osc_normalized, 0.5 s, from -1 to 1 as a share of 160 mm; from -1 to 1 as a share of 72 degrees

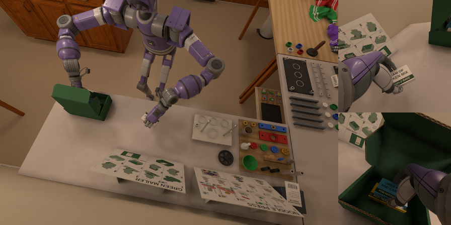R 583 -202 910, 0 23 -97, 99 17 4, 51, tips 16 12 124, 21 78 126, 4 78 125, -13 78 121. L 551 210 911, -2 -22 -98, -96 28 -4, 51, tips 15 -13 125, 21 -79 126, 4 -79 126, -13 -79 122. Base. Camera 875 404 1826, -41 -10 -91, -35 93 5

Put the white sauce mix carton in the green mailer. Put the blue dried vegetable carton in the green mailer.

[0.036, -0.019, -0.202, 0.000, 0.000, 0.000, 0.24, 0.000, 0.000, 0.000, 0.000, 0.000, 0.000, 0.000, 0.000, 0.000, 0.000, 0.000, 0.000, -0.218, -0.479, 0.081, -0.001, 0.001, 0.167, 0.25, 0.000, 0.000, 0.000, 0.000, 0.000, 0.000, 0.000, 0.000, 0.000, 0.000, 0.000, 0.000, 0.000, 0.000, 0.000]
